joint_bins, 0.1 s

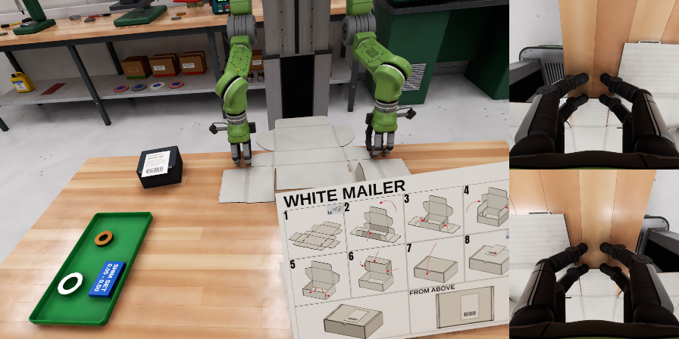R joints 4 -38 54 67 149 100 -35, 358 -218 15, 0 0 -100, -100 0 0, 17, tips 18 -16 146, 18 16 146, -18 16 146, -18 -16 146. L joints 4 -24 26 88 144 110 -39, 358 215 15, 0 0 -100, 100 0 0, 16, tips 19 16 147, 18 -16 146, -18 -17 146, -18 16 146. Torso joints 835. Base. Camera 1128 -104 601, -77 -8 -63, -2 99 -10

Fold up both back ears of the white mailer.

126 128 128 128 128 128 130 34 128 128 128 128 128 128 128 128 128 128 128 128 126 128 128 128 128 128 130 34 128 128 128 128 128 128 128 128 128 128 128 128 128 128 128 128
